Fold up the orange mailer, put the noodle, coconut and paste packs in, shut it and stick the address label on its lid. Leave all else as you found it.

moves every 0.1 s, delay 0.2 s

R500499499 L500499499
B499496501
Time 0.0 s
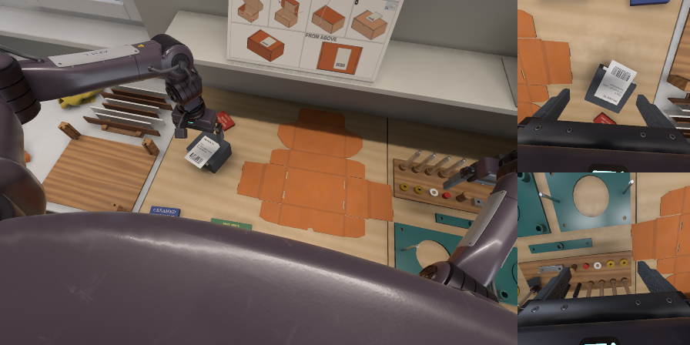C565 R645653312500600500403500524110e583612247 L460659357500600500403500524110e408561311 E514564

B497485504
B495470508
B494458512
B493452513
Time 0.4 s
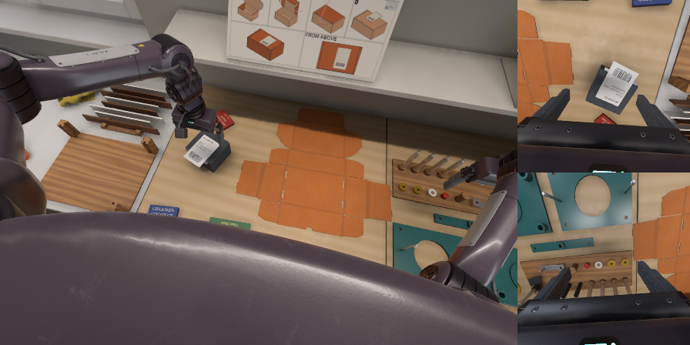C565 R647652311501600500403501524110e584612246 L461659356501600499403501524110e410561311 E514564

B492451513
B493456512
B495466510
B497479506
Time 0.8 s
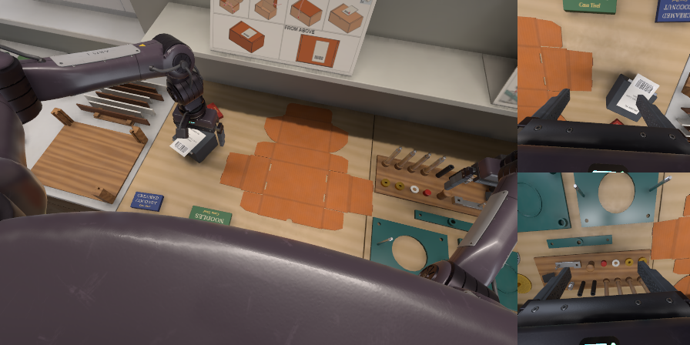C564 R645654312500600500403500524110e579612248 L459658357500600500403500524110e405561314 E514564

hold
hold
hold
hold
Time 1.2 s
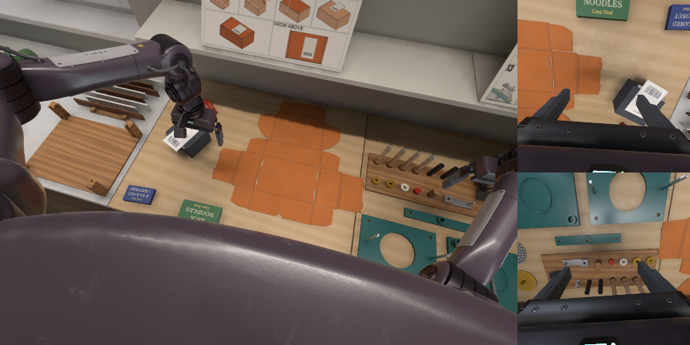C564 R644654313500600500403500524110e581612248 L458659357500600500403500524110e407561312 E514564

hold
hold
hold
hold
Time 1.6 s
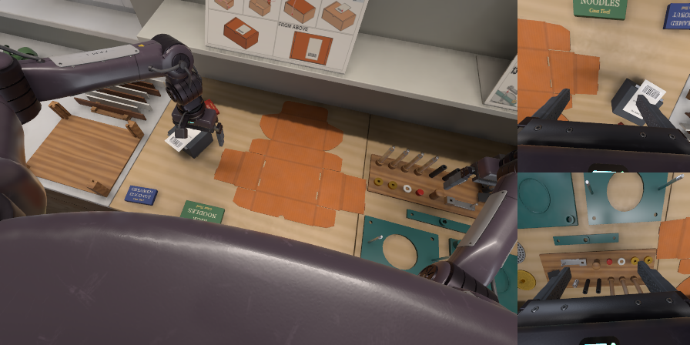C565 R646653312500600500403500524110e583612247 L460659356500600500403500524110e409561311 E514564

hold
hold
R499499499 E489490
E468471
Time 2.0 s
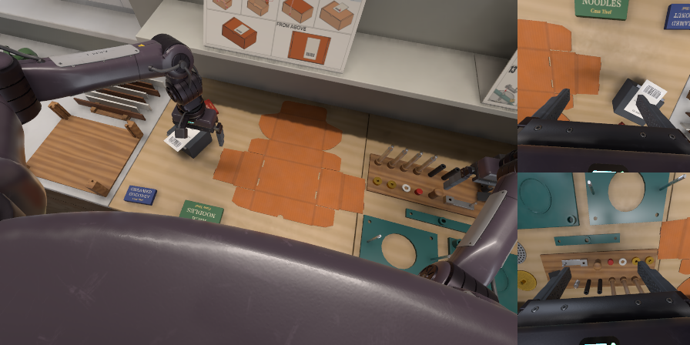C565 R646653312500600500403500524110e583612247 L460659357500600500403500524110e408561311 E514564

E448454
E444450
E460464
hold
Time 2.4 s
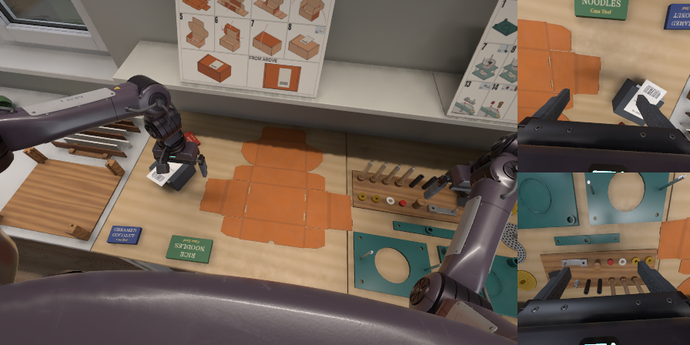C557 R633655329500600500401500510110e580614256 L443661347500600500401500510110e398563295 E506556

hold
hold
hold
hold
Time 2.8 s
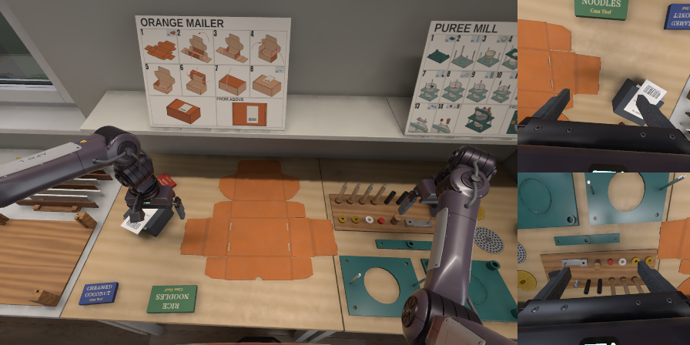C552 R622657340500600500400500500110e578616262 L431663338500600500400500500110e392565282 E500551

hold
R496498497501496497460 L501499498500505500460
R491496496501490492460 L503498496500511500460
R485493494502483486460 L505497494500519500460
R480491492503476481500 L506497492500527500500
R476491490503473479460 L507496491500531500460
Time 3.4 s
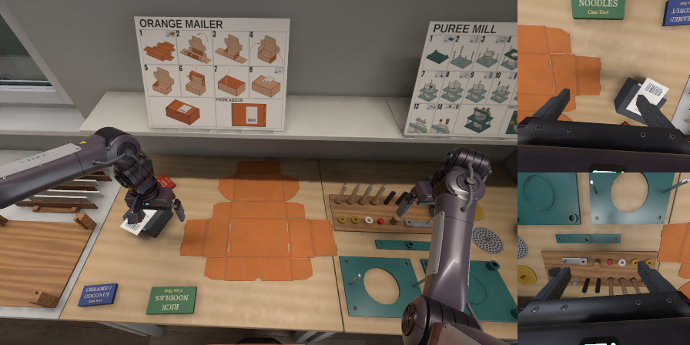C552 R620657339506600501400506493110e577617258 L432663337500600500400500508110e392565281 E500551

R475490491503472478460 L508496491500532500460
R474490492504471477460 L508496492500532500460
R474490493504471478460 L509496493500532500460e501493503
R476491493503472479460 L508496493500531500460e501493503
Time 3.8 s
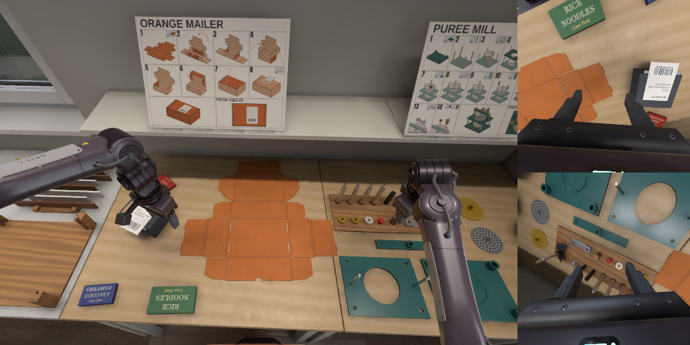C552 R611653337534593513417537457069e586619240 L435661335500600500413500550070e392564282 E500551

R477491494503474480460 L507497493500529500460e501496502
R482493494502479484500 L506498494500524500471e501497502
R489494496502485489500 L504498496500517500500
R491494498502489492500 L503498496500513500500
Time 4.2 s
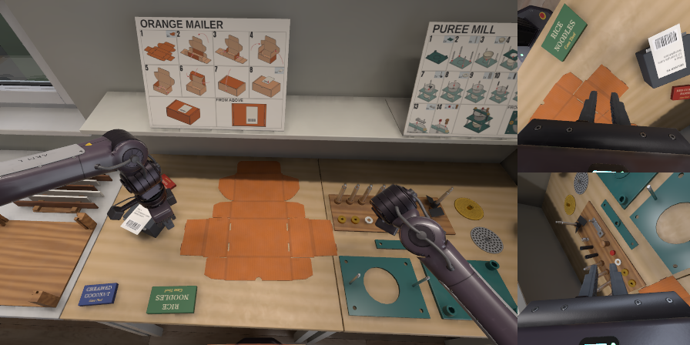C552 R598649334552577537458561432012e612603233 L438660332500600500446500584014e392562283 E500551

R490494498501490492500 L503498496500511500500
R490495497501489492500 L502499496500511500500
R491496497501489492500 L502499496500511500500
R491498496500489493500 L503498496500511500500
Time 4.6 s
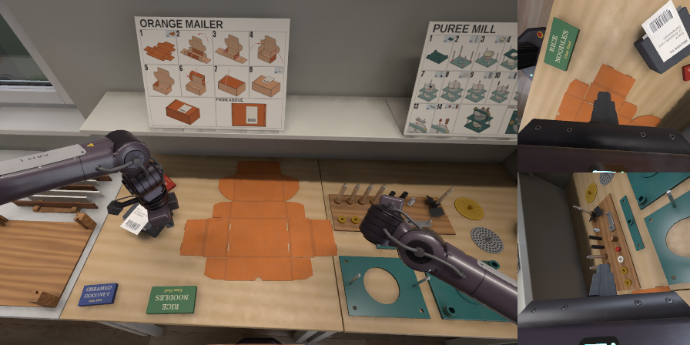C552 R593647332555568549482566427000e624587241 L440659330500600500466500594000e392560283 E500551

R490499495499489494500 L503498496500511499500
R490499495498489494500 L503498496501511499500
R490499495498489494500 L502498497501511500500
R489499495499489495500 L502498497500511500500
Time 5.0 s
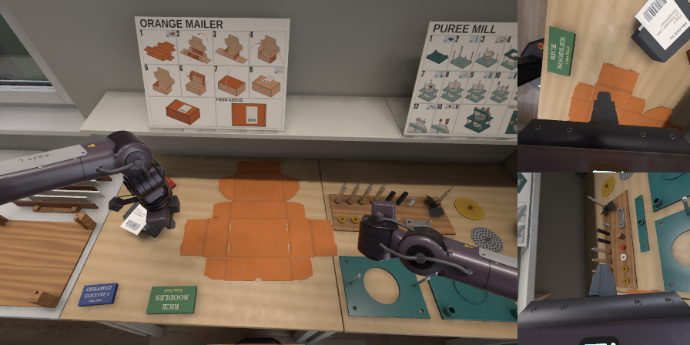C552 R590646331553562558502568426000e628573252 L441659329500600499483501599000e392560283 E500551

R488500495496486494500 L503498496500515500500
R483502493489478493500 L505498494500523500500
R478505490483472494500e501482505 L507497492500530500500e502494506
R477506489480470496500 L508496490500532500500
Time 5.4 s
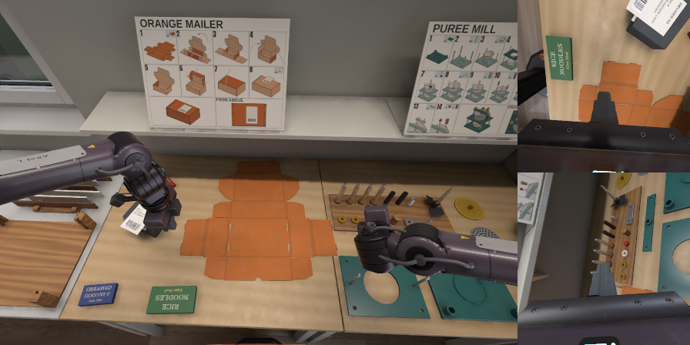C552 R585645330547560565522564426000e628563262 L442658328500600500502500600000e392559283 E500551

R477507490478470497500 L508496491500532500500
R477508490477470497500 L508496491500533500500
R477507491477471497500 L508496492500533500500
R476507492477471496500 L508497493500533500500
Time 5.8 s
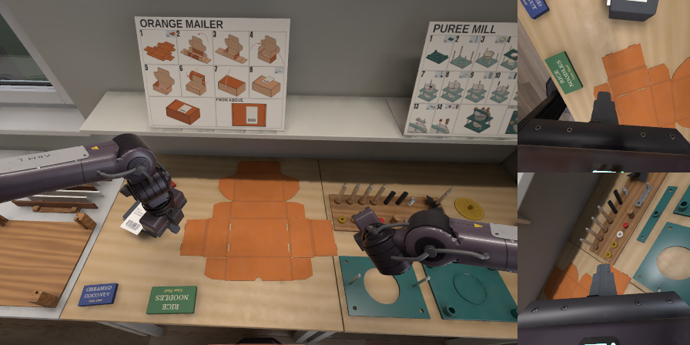C552 R574648326522576561559540430000e629557262 L445657325500600500548500588000e392557284 E500551

R476507492477471496500 L507497492500532500500e504494505
R475506491477471497500 L507496492500532500500e504493505
R476505491478471497500 L508496492501532500500e503493504
R477506491479472497500 L508497491500531500500
